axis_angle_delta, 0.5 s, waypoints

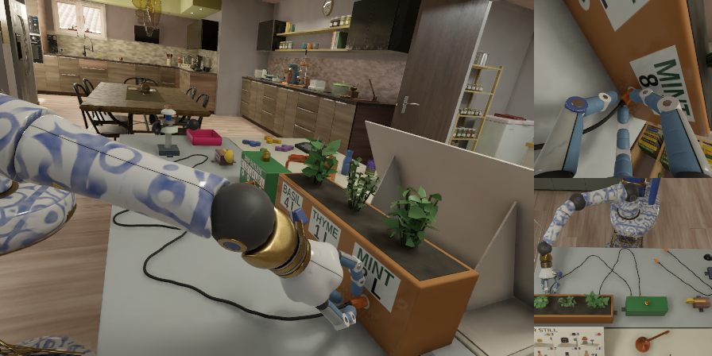R 729 -345 55, 73 18 -66, 52 -77 37, 21, tips 0 -18 146, 17 10 147, -15 9 147. Base. Camera 487 -693 376, 24 91 -33, 97 -22 11

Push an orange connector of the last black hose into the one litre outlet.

position: -5.6 7.0 3.9; rotation: 0.03 0.05 -1.00 15.5; gripper: 1.9; thumb: 0.0 0.0 0.0; index: -0.2 -0.1 0.0; middle: -0.1 0.0 0.0
base: 0.0 0.0 0.0
